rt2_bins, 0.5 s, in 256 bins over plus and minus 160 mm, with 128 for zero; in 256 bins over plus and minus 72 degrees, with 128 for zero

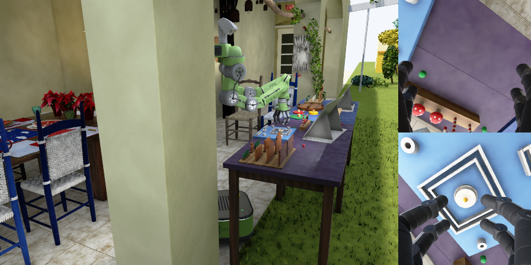R 446 -18 895, 1 -1 -100, -50 86 -1, 41, tips 19 -28 146, 18 29 147, -18 29 146, -18 -29 146. L 544 235 929, 0 0 -100, 0 100 0, 126, tips 18 74 147, 18 -74 147, -18 -74 147, -18 74 147. Base. Camera -210 -2131 1447, 2 96 -27, 100 -3 -4

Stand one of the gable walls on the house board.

0 128 129 136 128 128 128 172 128 128 128 128 128 128 128 128 128 128 128 128 128 128 128 128 128 128 0 128 128 128 128 128 128 128 128 128 128 128 128 128 128 128
